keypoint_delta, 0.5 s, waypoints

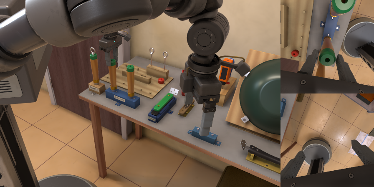R 136 401 493, 0 100 0, 14 0 -99, 110. L -135 568 1094, 0 100 0, -55 0 -84, 44. Base. Camera 771, 0 57 82, 100 0 0

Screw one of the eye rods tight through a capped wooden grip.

R500500500 L513462508509501516489501486 B500500500
